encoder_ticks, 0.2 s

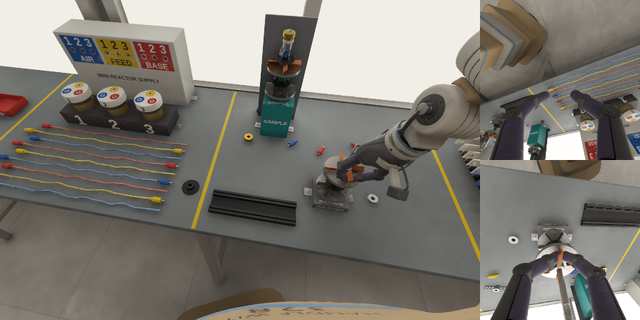R joints 120 63 -121 142 -69 -8 98, 308 -320 141, 24 9 -97, 36 92 18, 0, tips 0 -5 144, 0 8 146. L joints 141 60 -116 129 -75 25 25, 337 309 269, 18 -18 -97, 71 70 0, 33, tips 0 25 146, 0 -25 147. Torso joints 524. Base. Head -14 52. Camera 91 -18 567, 60 -15 -79, -24 -97 0
3416,2770,672,3669,1264,1955,3165,0,0,-5,144,0,8,146,3656,2728,730,3510,1197,2329,2332,33,0,25,146,0,-25,147,524,0,0,2048,1888,2639

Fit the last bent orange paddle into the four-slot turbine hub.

3431,2759,684,3674,1255,1977,3184,0,0,6,138,0,-12,136,3657,2728,730,3511,1196,2329,2332,34,0,25,146,0,-25,147,525,0,0,2048,1888,2637
